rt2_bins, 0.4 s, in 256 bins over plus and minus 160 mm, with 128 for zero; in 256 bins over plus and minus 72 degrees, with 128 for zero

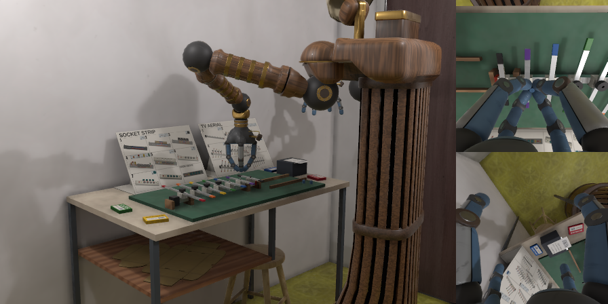R 450 -677 318, 0 0 -100, 0 100 0, 195, tips 0 -110 179, 109 0 179, 0 109 179, -109 0 179. L 500 92 129, 0 -1 -100, -51 86 0, 9, tips 0 14 178, 14 0 179, 0 -15 178, -15 0 179. Base. Camera -612 1918 573, 53 -83 -17, -84 -54 0

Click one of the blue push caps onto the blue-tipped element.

0 128 128 128 128 128 128 0 128 128 128 128 128 128 128 128 128 128 128 128 150 159 117 128 128 128 255 128 128 128 128 128 128 128 128 128 128 128 128 128 128 128
